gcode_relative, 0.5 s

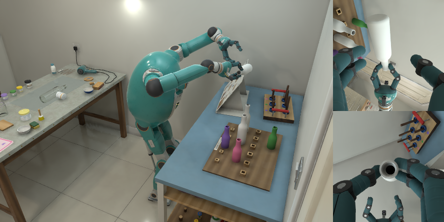R 529 -162 404, 66 68 -33, -40 -5 -92, 16, tips 0 -17 145, 12 17 146, -12 17 146. L 488 9 437, 73 -57 -38, 44 -4 90, 70, tips 0 44 146, 12 -43 146, -12 -44 147. Base. Camera 603 -1688 1037, -27 81 -51, 95 31 -1

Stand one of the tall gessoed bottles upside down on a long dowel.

T1 G91 G1 X-14.3 Y0.0 Z19.0 A4.5 B0.8 C0.5 S1.8
